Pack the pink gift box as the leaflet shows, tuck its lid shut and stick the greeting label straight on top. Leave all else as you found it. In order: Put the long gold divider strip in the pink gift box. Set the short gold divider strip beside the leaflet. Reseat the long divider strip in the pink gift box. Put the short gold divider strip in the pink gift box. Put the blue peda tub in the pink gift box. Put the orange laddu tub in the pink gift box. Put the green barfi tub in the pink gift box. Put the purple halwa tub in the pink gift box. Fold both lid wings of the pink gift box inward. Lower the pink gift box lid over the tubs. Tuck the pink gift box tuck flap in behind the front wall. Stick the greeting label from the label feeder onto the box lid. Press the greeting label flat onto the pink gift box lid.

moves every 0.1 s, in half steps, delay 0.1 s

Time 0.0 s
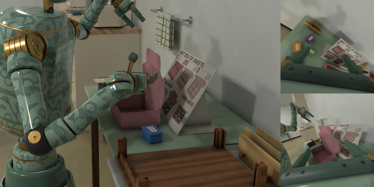C518 R501592598528506596596498472110e427625525 L499566741568573504542465417110e425580770

hold
B500502499
B499509496
L499500501 B497518493
B496527489
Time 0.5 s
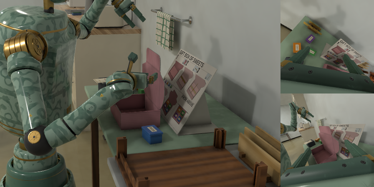C518 R501592600529506595596498471110e426625529 L500566743568573503542465416110e426580773

B495534486
R499498501 B494541483
B493546481
B493549480
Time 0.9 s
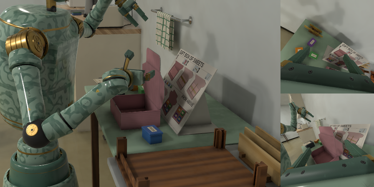C518 R499592611534506594594498466110e420625543 L505566755568573500538465414110e432580788

B493550479
B493549480
B493547481
B494543482
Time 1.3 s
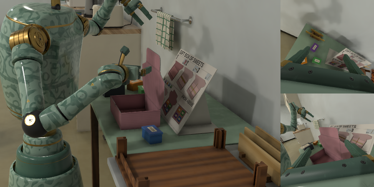C518 R497592626539506592592498461110e415625562 L511566769568573496533465412110e441580806

B495536485
B496528489
B497520492
B498511496
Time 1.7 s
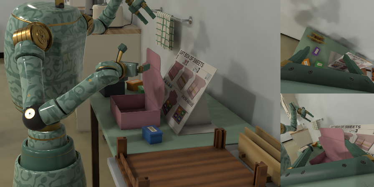C518 R496592635542507590591498458110e412625574 L516567777568573494529465411110e447580816

L500498497
hold
hold
hold
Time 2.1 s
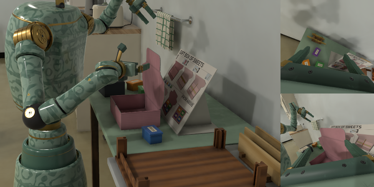C518 R496592635543506590590498457110e412625575 L516566778568573494529465411110e447580817

hold
hold
L503502503497498500500
L508508509492494504500
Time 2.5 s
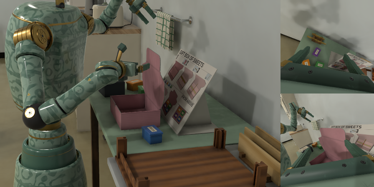C518 R496592636543506590591498458110e412625575 L516566778568573494529465411110e447580817

L514514517489488507500e504512498
L518520522485484509500e507516495
L524528528481480510500e508524494
L529540531476476514500e510526490
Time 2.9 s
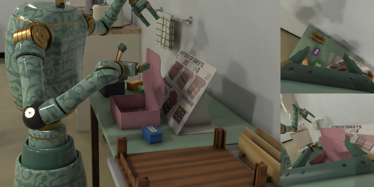C518 R496592635543506590591498458110e412625575 L520571782564576492541457419110e448583816

L534550531475472518500e513530490
L538560529473470520500e520532485
L541570526474468522500e525536482
L543582523473466527500e528540479
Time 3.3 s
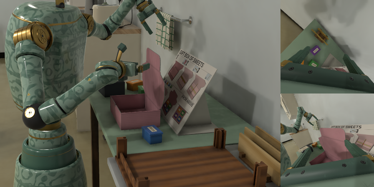C518 R496592635543506590590498458110e412625575 L528584788554583489563451439110e452590813

L545590514473466530500e533536476
L546596504477466531500e539534472
L545602493480466533500e544534466
L544606484486466535500e549530463
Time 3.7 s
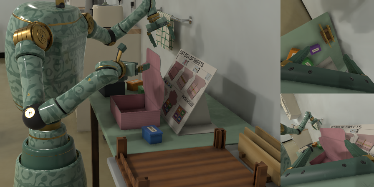C518 R496592636543507590590498457110e412625575 L538604789537591485585460465110e460596808

L542604475492468535500e553526458
L538598467499470533500e555520455
L533588463505472532500e557512453
L532580461511472530500e559506453
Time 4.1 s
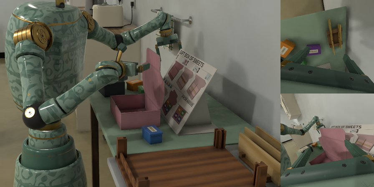C518 R496592636543506590590498457110e411625575 L546625782516598488597483486110e472600799

L531568466517474527500e557498453
L527556470522476523500e554490454
L523540478526478519500e550484455
L523528485530480514500e546482457
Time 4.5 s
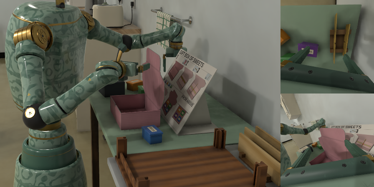C518 R496592635543506590590498457110e412625575 L552637775498600504600502502110e484598789

L524516493531482510500e543478460
L523504501532484505500e538474464
L519494508532484503500e532474467
L518488510528486500500e529476472
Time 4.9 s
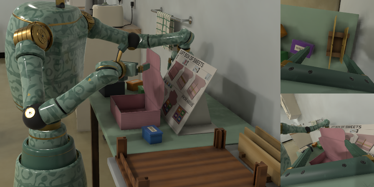C518 R496592635543506590590498457110e412625575 L557639775491597523599506514110e490595783

L517484511524488499500e523478478
L514484511521490497500e520480482
L510484510518492497500e513484485
L505488507511494499500e509488489
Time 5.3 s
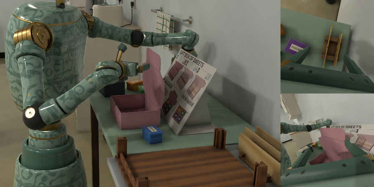C518 R496592635543506590590498458110e412625575 L560636777489591539597502523110e496590777

L503492503506498499500
hold
hold
hold
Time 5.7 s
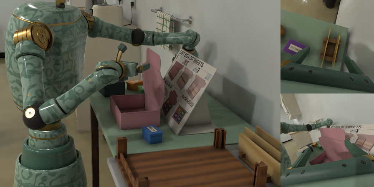C518 R496592635543506590591498458110e412625575 L561634778489590542597500524110e497588776

L499500502
L499504502500498500460
L499518502500498500460
L500532500501500498460
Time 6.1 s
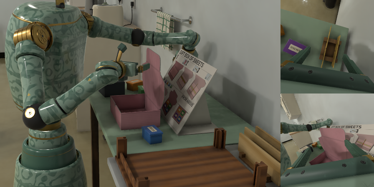C518 R496592635543506590591498458110e412625575 L561636778489590542597500525075e497589776

L500536500501500498460
L499528502500500500466
L499514502
hold
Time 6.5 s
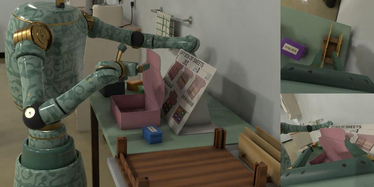C518 R496592635543506590591498458110e412625575 L561642778489590543597500525032e496591775

hold
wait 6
L497498500
hold
hold
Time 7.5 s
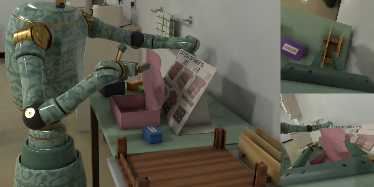C518 R496592635543506590591498458110e412625575 L560642778489590543597500525032e496591775

L497518497500502500500
L497538495500504500500
L497542497
L499534502
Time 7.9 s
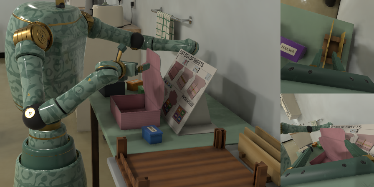C518 R496592635543506590591498458110e412625575 L560648777489590543597500523032e496594774

L497530503
L497528503
L499516502
L499506502
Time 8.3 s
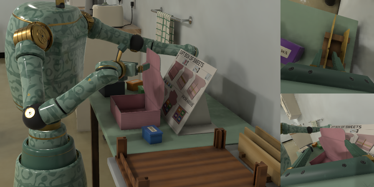C518 R496592635543506590591498458110e412625575 L560653778489590543597500523032e495595773

hold
L500498500500500500468
L500498500
hold
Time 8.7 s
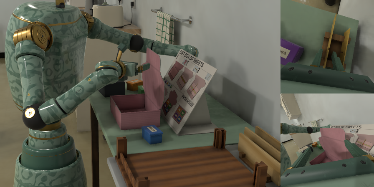C518 R496592635543506590591498458110e412625575 L560653778489590543597500523002e495596773

hold
hold
hold
hold
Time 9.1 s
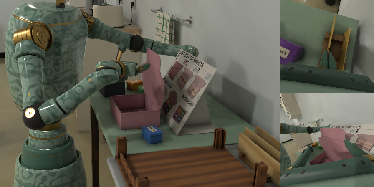C518 R496592635543506590591498458110e412625575 L560653778489590543597500523002e495596773

L498486499
L498470499
L499458502
L499454502
L500460500
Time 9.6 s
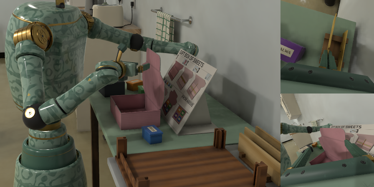C518 R496592635542506590591498458110e412625575 L560647778490590543597500523002e495593775

L498470499500500500500
L498484499
hold
hold
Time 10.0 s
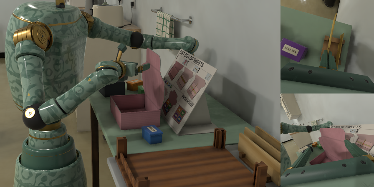C518 R496592635542506590591498458110e412625575 L560642778490590543597500523002e495592776

L500498500
R497488500e495478488 L499488502e498490499
R497472500e489452478 L499470502e494476495
R496454499e489432475 L499454502500500497500e493462489
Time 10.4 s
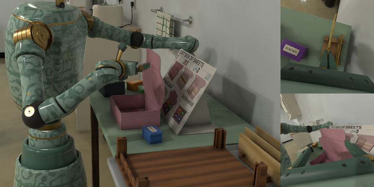C518 R496589636542506590591498458110e411621573 L560639778490590543597500523002e495590776

R496446499e492426478 L498444499e493456486
R497446500e494430482 L498446499e494456485
R500452500e495438488 L500454500e496458483
R500456500e494444492 L499458502e497460482
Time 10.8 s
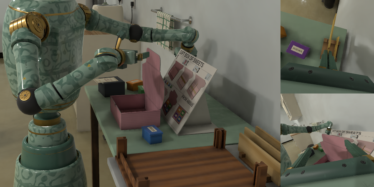C518 R496578636542506590591498458110e410606569 L560628778491590543597499523002e494580772

R500458500e494444495 L499458502e495460481
R500460500e492442494 L498460499e496460476
R501470498e491444495 L500468500e496460473
R501484498e491460495 Le498476477
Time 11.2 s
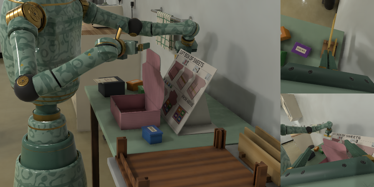C518 R496570636542506590591498458110e408594568 L560620778490590542597500523002e493572768

Re495482496
hold
R500498500
hold
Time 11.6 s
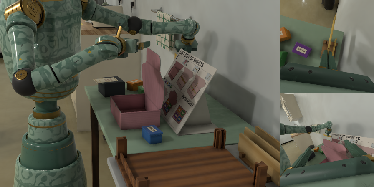C518 R496570636542507590591498458110e408592567 L560621778490590543597499523002e493571766

L498496499500500500500
R495488493 L486492489500502503500
R493474486 L468484473502506504500
R487462479499502502500 L445474460502510507500e474530538
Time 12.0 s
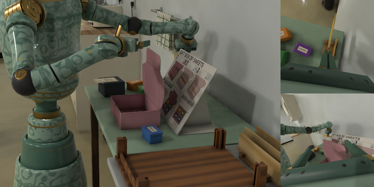C518 R496568634542506590591498458110e407591566 L557619775491590543598500521002e491574768

R483454473 L430464450504514508500e479498557
R485456474497500500500 L419460441505516509500e488452571
R487464481497500500500 L412464437504514511500e498418566
R492478488 L403474438503510513500e502410548
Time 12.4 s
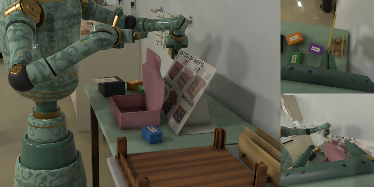C518 R493559629543509590590498457110e406586562 L542611763493588548600502509002e488567782

L400478439501508511500e504416529
L400482439500506510500e506426515
L402488437498506509500e509436502
R500498500 L401492434e512438492
